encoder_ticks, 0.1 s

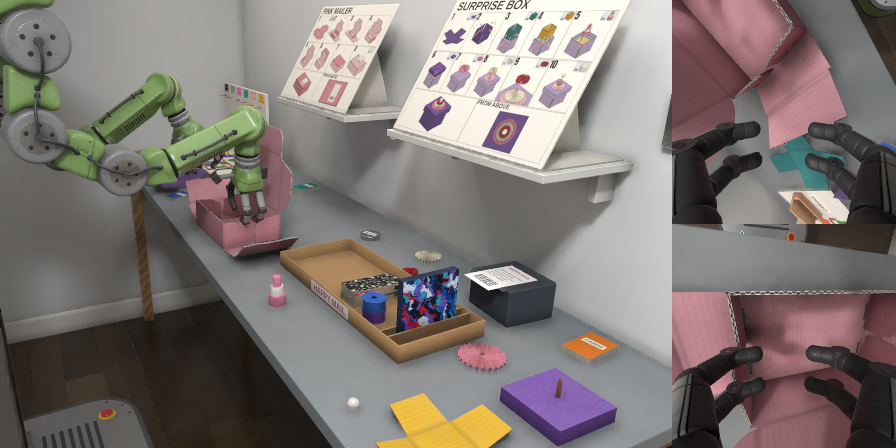R joints -5 -8 54 63 146 133 52, 511 -94 67, 4 26 -96, 1 97 26, 41, tips 18 -28 131, 18 29 131, -18 29 130, -18 -28 130. L joints -2 -24 56 92 45 -123 2, 506 174 133, 42 -6 -91, -65 68 -34, 46, tips 19 31 131, 18 -31 130, -18 -31 130, -18 31 131. Torso joints 712. Base. Camera -4 -1423 533, 48 81 -33, 86 -50 1
1990,1962,2664,2760,3714,3561,2635,41,18,-28,131,18,29,131,-18,29,130,-18,-28,130,2029,1770,2686,3095,2563,651,2068,46,19,31,131,18,-31,130,-18,-31,130,-18,31,131,712,0,0,2048

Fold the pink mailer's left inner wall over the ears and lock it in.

2005,1970,2631,2756,3765,3532,2639,42,18,-28,133,18,30,131,-18,29,130,-18,-29,132,2115,1743,2673,3108,2550,697,2098,46,19,32,130,18,-31,130,-18,-31,130,-18,30,130,711,0,0,2048
